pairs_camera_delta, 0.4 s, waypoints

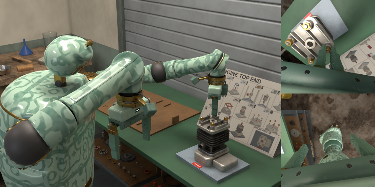R -24 135 963, 3 93 38, -65 30 -70, 110. L 294 71 1459, 2 93 37, 28 -36 89, 12. Base. Camera 833, -3 -93 -38

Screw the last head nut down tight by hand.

R: position x=+1 y=+0 z=+0 | L: position x=+2 y=+0 z=+2 rotation rx=+1.2 ry=+40.1 rz=+16.3 grip=-12 | base forward=+0 left=+0 turn_left=+0.0
